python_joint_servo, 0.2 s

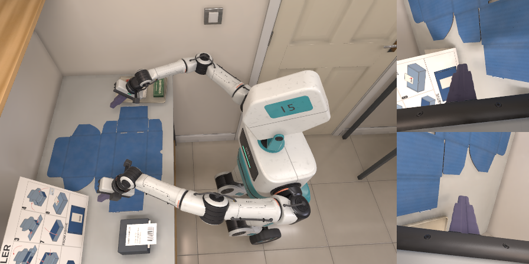R joints 100 60 -92 78 -108 59 -59, 686 -449 913, 68 -10 -72, 72 -10 69, 0. L joints 111 -4 -124 40 -72 52 -54, 756 20 913, 63 -9 -78, -77 12 -63, 0. Torso joints 204. Base. Camera 451 433 2005, -12 -50 -86, -98 20 1
right.servo_j([1.744, 1.039, -1.599, 1.361, -1.885, 1.035, -1.022])
right.gripper.move(0.000)
left.servo_j([1.930, -0.061, -2.165, 0.706, -1.259, 0.900, -0.943])
left.gripper.move(0.000)
torso.move(0.204)
base.move(0.000, 0.000, 0.000)

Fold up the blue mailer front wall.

right.servo_j([1.752, 1.039, -1.600, 1.360, -1.880, 1.040, -1.025])
left.servo_j([1.937, -0.060, -2.162, 0.706, -1.255, 0.904, -0.947])
torso.move(0.186)
